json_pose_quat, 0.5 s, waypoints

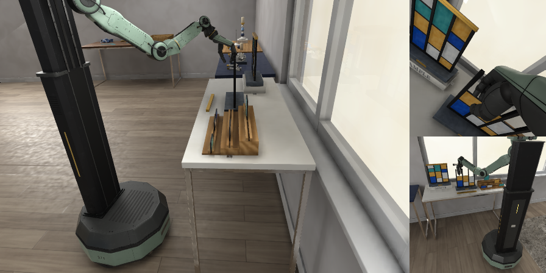R 615 547 1059, 9 1 -100, 98 16 9, 20, tips 20 37 149, 27 76 150, 5 76 150, -16 77 146. Base. Camera 876 -1089 1381, -23 86 -46, 97 23 -5
{"arm": {"position": [0.615, 0.547, 1.059], "rotation": [0.029, 0.646, 0.762, 0.032], "gripper": 0.020, "thumb": [0.020, 0.037, 0.149], "index": [0.027, 0.076, 0.150], "middle": [0.005, 0.076, 0.150], "ring": [-0.016, 0.077, 0.146]}, "base": [0.000, 0.000, 0.000]}

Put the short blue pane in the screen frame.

{"arm": {"position": [0.552, 0.496, 1.060], "rotation": [0.025, 0.645, 0.759, 0.083], "index": [0.027, 0.075, 0.150], "middle": [0.005, 0.075, 0.150]}}
